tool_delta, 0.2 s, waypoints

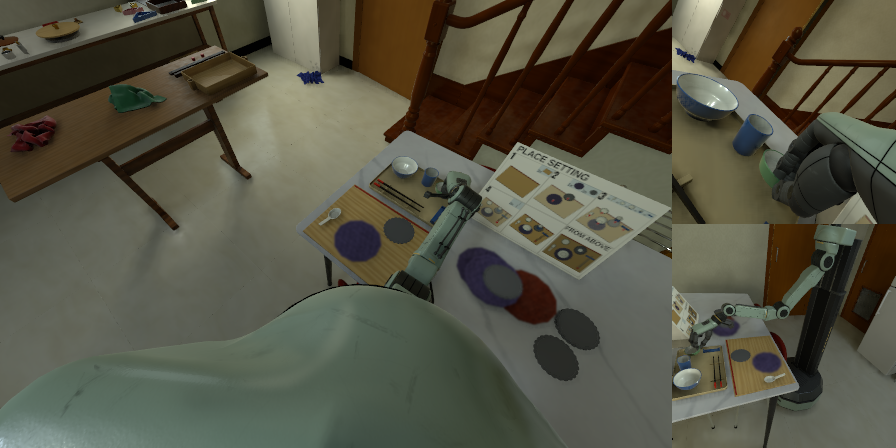R 426 739 616, 11 96 27, 38 -29 88, 0, tips 18 48 148, 27 65 150, 12 65 149, -14 51 67. Base. Camera 810, 0 84 54, 100 0 0

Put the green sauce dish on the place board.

R541476495498501497500t507537481i498480490m495482489r500500500
